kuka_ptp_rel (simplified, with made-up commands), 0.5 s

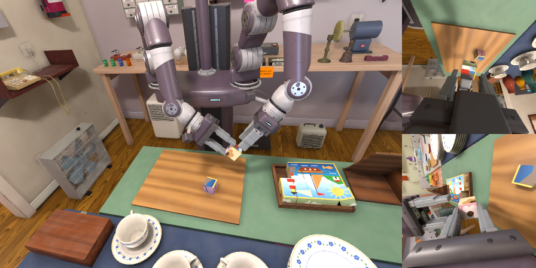R joints -29 13 59 88 111 43 99, 372 145 911, 12 79 -60, 16 -61 -78, 38. L joints 27 28 9 126 59 45 6, 370 198 935, 15 -60 -78, 98 0 19, 51. Torso joints 692. Base. Camera 894 202 1357, -78 -22 -59, -20 98 -9

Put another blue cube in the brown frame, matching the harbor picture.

R: PTP_REL {A1 0.05, A2 0.17, A3 -0.11, A4 -0.11, A5 -0.12, A6 0.00, A7 0.10}
R: GRIP(0.0)
L: PTP_REL {A1 -1.36, A2 0.75, A3 1.00, A4 -0.28, A5 2.42, A6 -1.05, A7 -1.55}
